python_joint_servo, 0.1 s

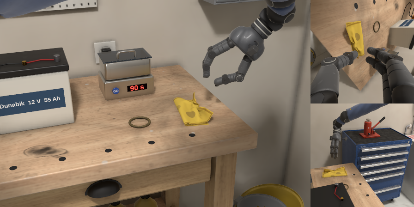R joints 100 23 -143 57 -14 69 50, 967 -191 121, -25 62 -75, -28 69 66, 23, tips 0 -23 177, 15 23 178, -15 21 178. Torso joints 805. Camera -76 -536 546, 80 42 -43, 46 -89 -2
arm.servo_j([1.752, 0.407, -2.498, 0.992, -0.239, 1.201, 0.866])
arm.gripper.move(0.023)
arm.move_thumb(0.000, -0.023, 0.177)
arm.move_index(0.015, 0.023, 0.178)
arm.move_middle(-0.015, 0.021, 0.178)
torso.move(0.805)

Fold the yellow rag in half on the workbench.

arm.servo_j([1.796, 0.354, -2.543, 1.032, -0.360, 1.126, 0.753])
arm.gripper.move(0.018)
arm.move_thumb(0.000, -0.020, 0.176)
arm.move_index(0.015, 0.021, 0.178)
arm.move_middle(-0.015, 0.019, 0.177)
